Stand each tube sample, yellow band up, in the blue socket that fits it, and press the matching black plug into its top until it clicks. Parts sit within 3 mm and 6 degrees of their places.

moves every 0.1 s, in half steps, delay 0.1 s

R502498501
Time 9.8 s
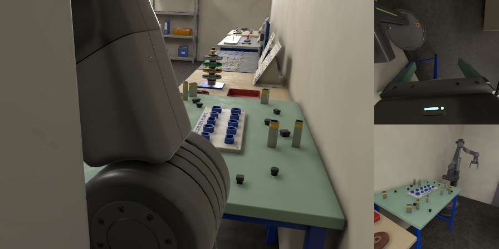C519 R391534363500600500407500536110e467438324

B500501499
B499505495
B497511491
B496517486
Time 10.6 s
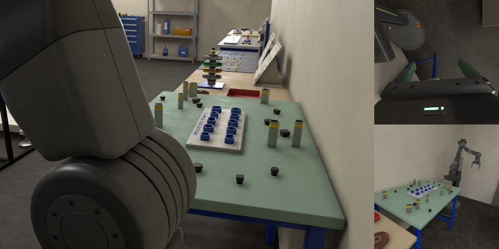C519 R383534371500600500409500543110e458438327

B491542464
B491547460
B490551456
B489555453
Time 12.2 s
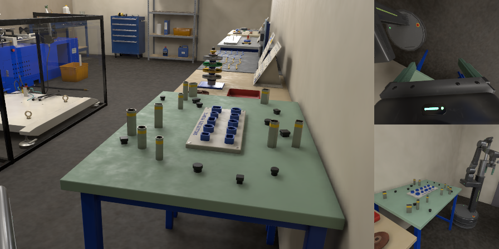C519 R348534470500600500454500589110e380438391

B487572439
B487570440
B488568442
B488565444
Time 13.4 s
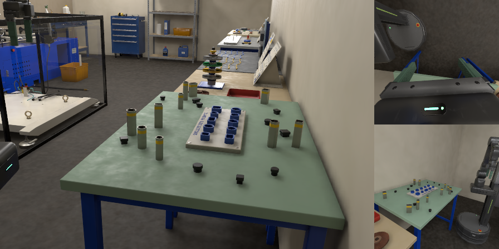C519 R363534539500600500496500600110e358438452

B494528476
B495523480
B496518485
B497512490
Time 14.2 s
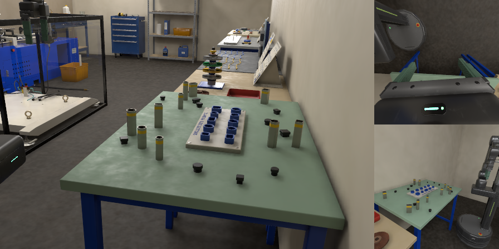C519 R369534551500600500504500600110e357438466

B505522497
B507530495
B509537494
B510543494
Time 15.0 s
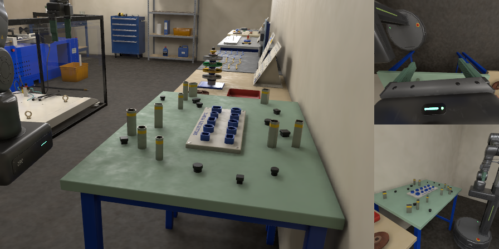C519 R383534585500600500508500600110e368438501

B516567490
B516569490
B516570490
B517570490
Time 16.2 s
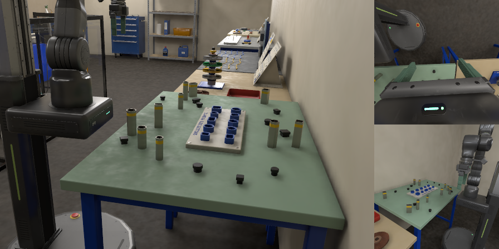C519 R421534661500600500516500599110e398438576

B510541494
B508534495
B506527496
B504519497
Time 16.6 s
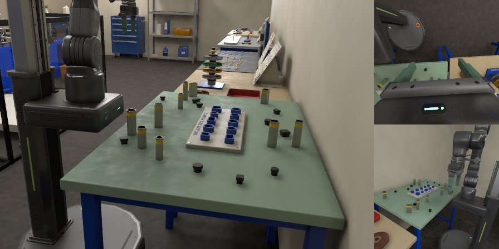C519 R430534676500600500518500598110e405438592

B503512498
hold
hold
hold
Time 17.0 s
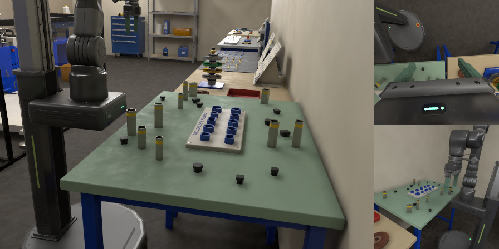C519 R432534679500600500519500598110e408438597

hold
hold
hold
hold
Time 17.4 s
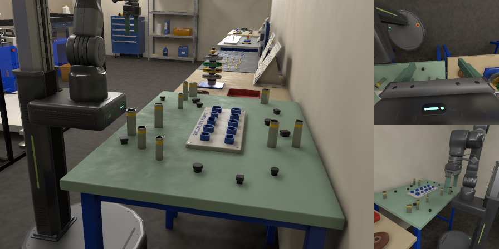C519 R432534679500600500519500598110e408438598

R519492488500500500460
R541488477500500500460
R563490464500500500460
R579494455500500500460
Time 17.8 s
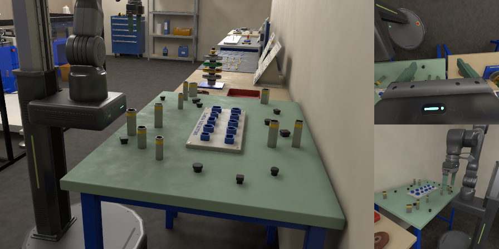C519 R437532676500600500519500598093e409438596

R589500451500500500460
R593504448500500500475
R593512448
R593518448
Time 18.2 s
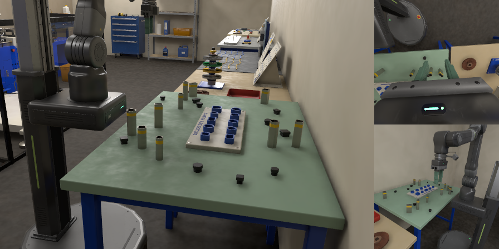C519 R456533666499600500519500598041e413437593

R592526449
R589534451
R584546453
R579554455
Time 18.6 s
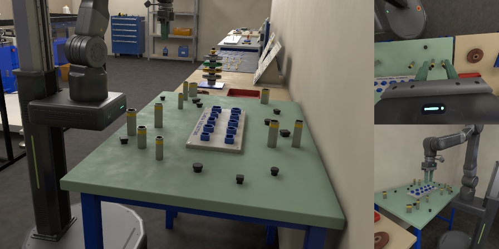C519 R478541655499600500519500598041e421439596

R574564457
R566572461
R558582466
R549588472
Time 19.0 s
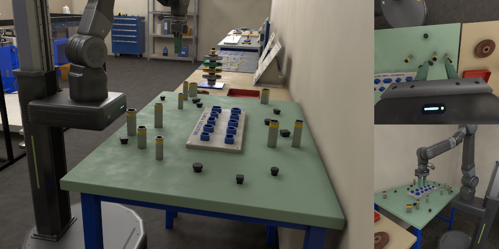C519 R493556647499600500519500598041e433443602

R538588478
R528582483
R518566487
R510548491
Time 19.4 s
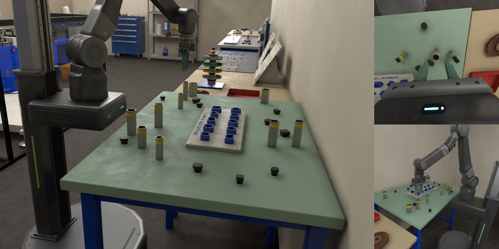C519 R499574644499600500518501598041e443450609

R504524495
hold
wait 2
R499500497
R499520497
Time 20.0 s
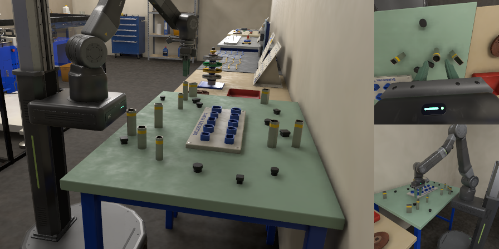C519 R500577643500600500519500598041e445451611

R499556497
R499576497
R499570497
R499544497
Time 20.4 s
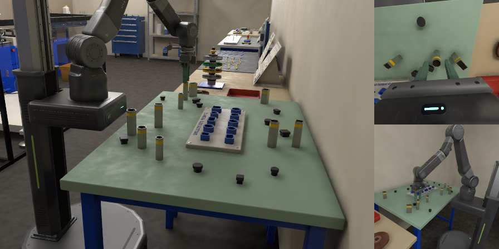C519 R500587643500600499518501598041e450456615

R499518497
hold
R498498499
hold
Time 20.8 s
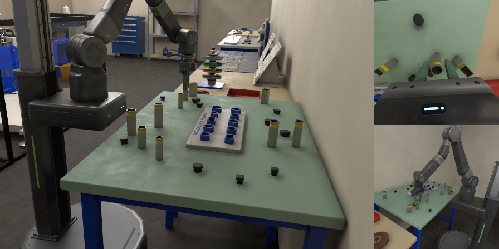C519 R500593643500600500518500598041e453459618

hold
hold
R499498497
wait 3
R498498499502500501460
hold
hold
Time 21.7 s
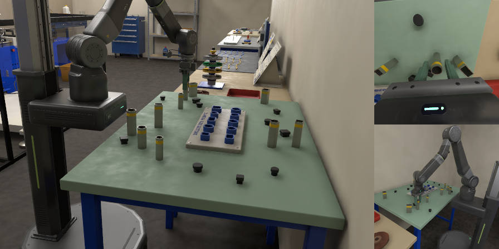C519 R500593643500600500518500598038e453458618

hold
hold
hold
R500490494
R502474484
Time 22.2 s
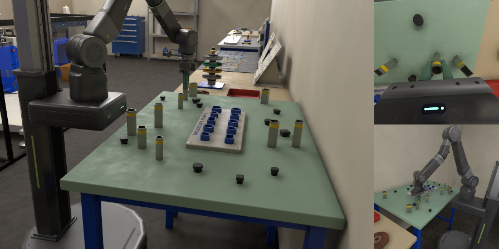C519 R500593643499600500518500598024e453458618

R509460465
R519458439
R527462418
R529468406498500499500
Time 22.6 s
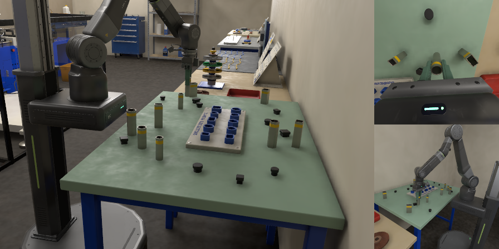C519 R503585633500600501518499598024e451454611

R531472403
R531476403
R531482401
R531484401
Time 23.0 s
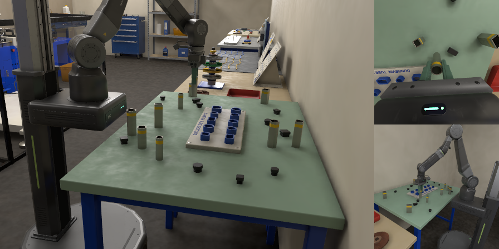C519 R510580613500600500518500598024e453450599

R532486399
R530490398
R530492398
R531494401
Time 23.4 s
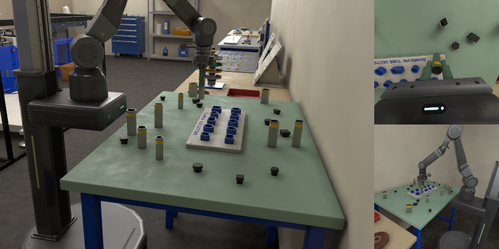C519 R517578591500600500518500598024e456449589

R531494401
R532496399
R532498399
R531498401
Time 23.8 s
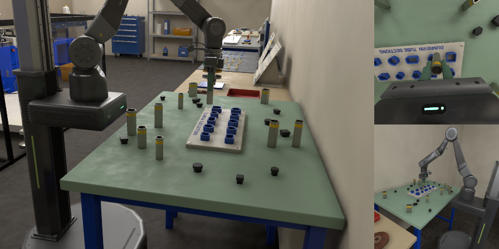C519 R526577567500600500518500598024e462451576

R531500401
R531500401
R531502401
R533504401
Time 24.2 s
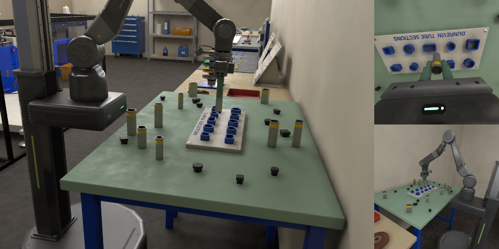C519 R532577549500600500518500598024e467454569

R530508404
R528510410
R522512425
R516514446
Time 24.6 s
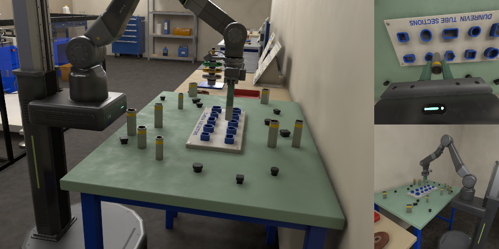C519 R539580527500600500518500598024e475461556

R510510468
hold
hold
hold
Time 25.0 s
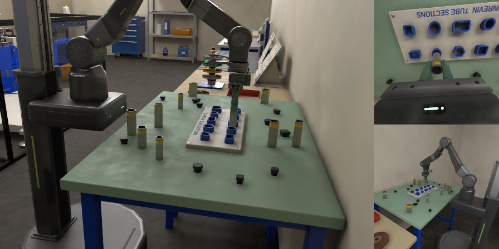C519 R541581523500600500518500598024e477463554

hold
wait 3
R495508502
R495516502
R496518500
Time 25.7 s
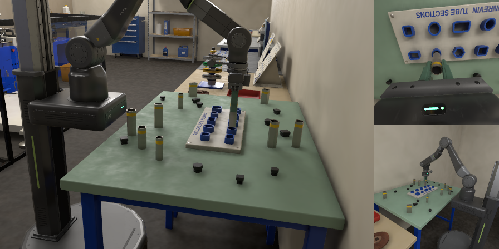C519 R541583523500600500518500598024e477464554

R498516499
R497522501503500499500
R499526502
R499518502
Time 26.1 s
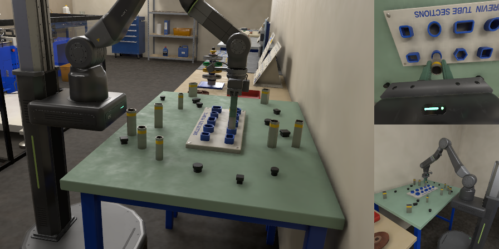C519 R540588523500600501518500598024e480466553

hold
hold
R499502502500500500519
hold
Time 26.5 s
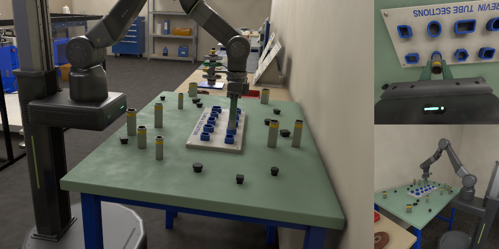C519 R540589523500600500518500598024e480467553

hold
hold
R497498501
hold
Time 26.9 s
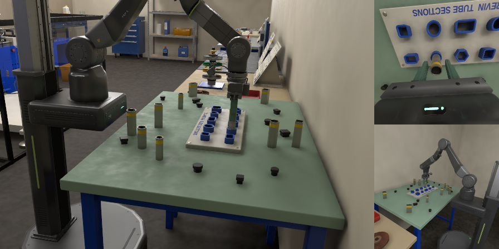C519 R541589523500600500518500598043e480467553

R497486501
R498466499
R503446497501504498500
R514434492500508500500
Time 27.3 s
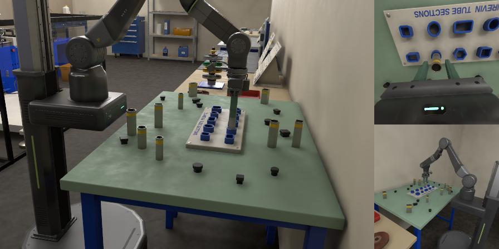C519 R541583523500600501520499598043e477464553

R536444479500514500500
R560472465500520500500
R577494454500522500500
R584500453500522500500
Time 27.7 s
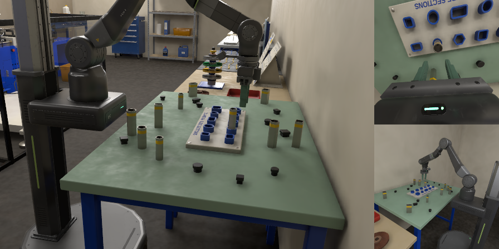C519 R550576517500600501530499595043e479466552

R579504455500522500500
R573512459500522500500
R560518467499518497500
R541524477499514497500
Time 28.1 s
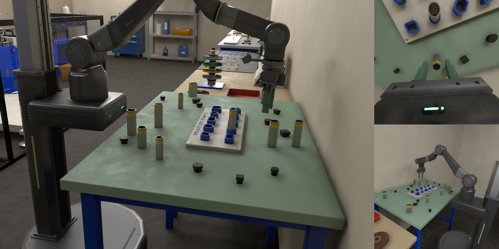C519 R567578508499600501545500589043e490480546

R522518487
R507508494500502500500
R500500500
hold
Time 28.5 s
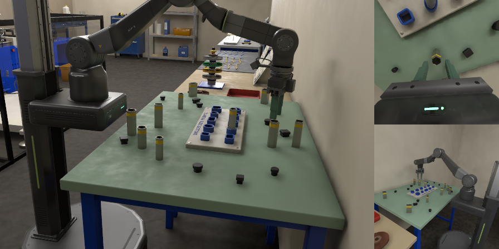C519 R572581505500600501549500587043e495488544

hold
R497524501500504500500
R497550501500508500500
R498556499
R498540499
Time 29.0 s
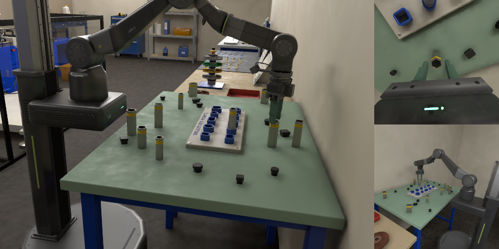C519 R572588505500600501552500585043e497492544

R497520501
hold
hold
hold
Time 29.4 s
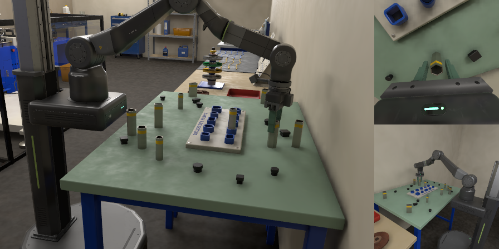C519 R572592505500600501552500585043e497493543

R497498501498500499460
R497498501498500499460
R499498502500500500460
hold
R498498499500500500469
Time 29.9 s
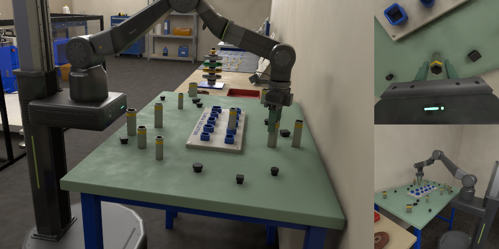C519 R572592505500600500552500585031e497493544

hold
R496488505500502500500
R492470510
R482454525501504498500
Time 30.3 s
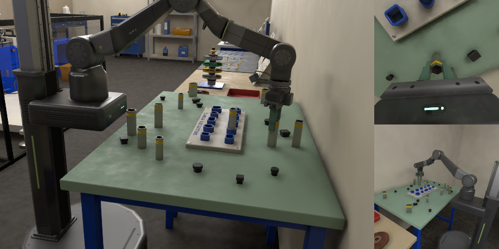C519 R571591506500600500553500585027e497492544

R466448545500506500500
R452452565500508500500
R443462577500510500500
R439474582500510500500
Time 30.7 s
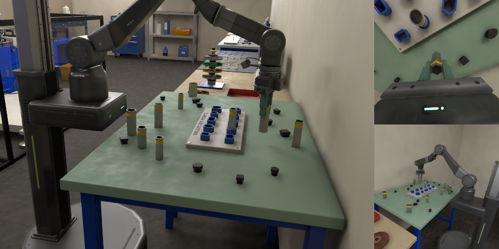C519 R562580519501600500558499581027e488476552

R436484583499510502500
R439492582501510503500
R443498577502510501500
R452504563500508500500
